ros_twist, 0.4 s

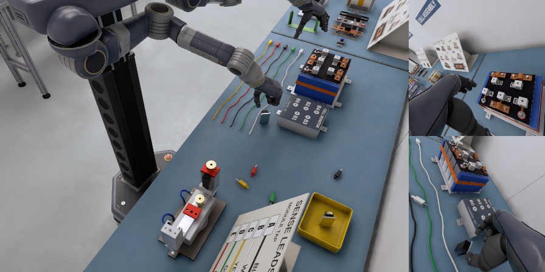R 441 211 96, 0 0 -100, 70 71 0, 25, tips 15 19 124, 15 75 125, 7 43 74, -10 40 66, -21 39 59. L 442 510 231, 8 1 -100, -59 -81 -6, 96, tips 15 12 123, 21 -106 124, 4 -106 125, -13 -107 122, -28 -104 102. Base. Camera 754 -587 902, -38 52 -76, 81 59 -1

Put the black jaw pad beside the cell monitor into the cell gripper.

right_twist: {linear: {x: -0.005, y: 0.010, z: -0.058}, angular: {x: -0.01, y: 0.01, z: -0.10}}
right_gripper: {position: 0.015}
right_thumb: {thumb_x: 0.004, thumb_y: 0.024, thumb_z: -0.003}
right_index: {index_x: 0.002, index_y: -0.021, index_z: -0.003}
right_middle: {middle_x: 0.000, middle_y: 0.000, middle_z: -0.003}
right_ring: {ring_x: 0.000, ring_y: 0.000, ring_z: -0.003}
right_little: {little_x: 0.000, little_y: 0.000, little_z: 0.000}
left_twist: {linear: {x: 0.000, y: 0.000, z: 0.000}, angular: {x: 0.00, y: 0.00, z: 0.00}}
left_gripper: {position: 0.096}
left_thumb: {thumb_x: 0.000, thumb_y: 0.000, thumb_z: 0.000}
left_index: {index_x: 0.000, index_y: 0.000, index_z: 0.000}
left_middle: {middle_x: 0.000, middle_y: 0.000, middle_z: 0.000}
left_ring: {ring_x: 0.000, ring_y: 0.000, ring_z: 0.000}
left_little: {little_x: 0.000, little_y: 0.000, little_z: 0.000}
cmd_vel: {linear: {x: 0.000, y: 0.000}, angular: {z: 0.000}}
